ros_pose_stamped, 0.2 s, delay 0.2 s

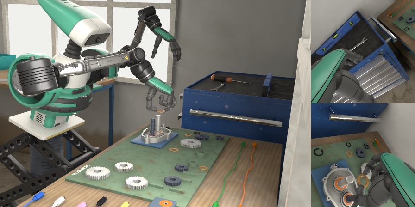R 528 -60 110, 0 0 -100, 83 55 0, 15, tips 17 25 107, 18 67 108, 6 45 65, -10 42 58, -22 41 53. L 379 330 266, 0 0 -100, -100 0 0, 96, tips 15 12 123, 21 -106 124, 4 -106 125, -13 -107 122, -28 -104 102. Base. Camera 963 -1169 422, -37 90 -23, 92 39 5
right_pose: {position: {x: 0.5276, y: -0.0596, z: 0.1102}, orientation: {x: -0.472, y: -0.882, z: -0.001, w: 0.000}}
right_gripper: {position: 0.0152}
right_thumb: {thumb_x: 0.0173, thumb_y: 0.0254, thumb_z: 0.1069}
right_index: {index_x: 0.0176, index_y: 0.0665, index_z: 0.1081}
right_middle: {middle_x: 0.0062, middle_y: 0.0448, middle_z: 0.0645}
right_ring: {ring_x: -0.0096, ring_y: 0.0416, ring_z: 0.0579}
right_little: {little_x: -0.0217, little_y: 0.0413, little_z: 0.0526}
left_pose: {position: {x: 0.3793, y: 0.3300, z: 0.2657}, orientation: {x: 0.707, y: -0.707, z: 0.000, w: 0.000}}
left_gripper: {position: 0.0960}
left_thumb: {thumb_x: 0.0150, thumb_y: 0.0120, thumb_z: 0.1231}
left_index: {index_x: 0.0211, index_y: -0.1057, index_z: 0.1242}
left_middle: {middle_x: 0.0040, middle_y: -0.1062, middle_z: 0.1253}
left_ring: {ring_x: -0.0125, ring_y: -0.1069, ring_z: 0.1215}
left_little: {little_x: -0.0281, little_y: -0.1044, little_z: 0.1022}
base: {forward: 0.0000, left: 0.0000, turn_left: 0.000}

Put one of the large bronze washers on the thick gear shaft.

right_pose: {position: {x: 0.5215, y: -0.0507, z: 0.1108}, orientation: {x: -0.472, y: -0.881, z: -0.001, w: 0.003}}
right_gripper: {position: 0.0000}
right_thumb: {thumb_x: 0.0170, thumb_y: 0.0276, thumb_z: 0.1057}
right_index: {index_x: 0.0183, index_y: 0.0616, index_z: 0.1063}
right_middle: {middle_x: 0.0062, middle_y: 0.0448, middle_z: 0.0644}
right_ring: {ring_x: -0.0098, ring_y: 0.0410, ring_z: 0.0580}
right_little: {little_x: -0.0210, little_y: 0.0404, little_z: 0.0533}
left_pose: {position: {x: 0.3793, y: 0.3297, z: 0.2656}, orientation: {x: 0.707, y: -0.707, z: 0.000, w: 0.000}}
base: {forward: 0.0002, left: -0.0003, turn_left: -0.001}
